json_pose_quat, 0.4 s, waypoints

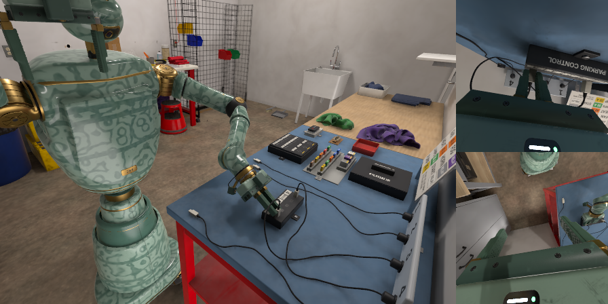R 378 -160 455, 0 0 -100, 0 100 0, 110. L 654 204 48, 85 1 -52, -2 100 0, 14. Camera 882 -292 530, -57 66 -48, 74 67 4
{"right": {"position": [0.378, -0.160, 0.455], "rotation": [0.002, 0.000, -1.000, 0.001], "gripper": 0.110}, "left": {"position": [0.654, 0.204, 0.048], "rotation": [0.488, -0.009, 0.873, 0.003], "gripper": 0.014}}

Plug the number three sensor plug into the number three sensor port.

{"right": {"position": [0.379, -0.160, 0.454], "rotation": [0.003, 0.000, -1.000, 0.001]}, "left": {"position": [0.654, 0.204, 0.050], "rotation": [0.478, -0.009, 0.879, 0.001], "gripper": 0.000}}
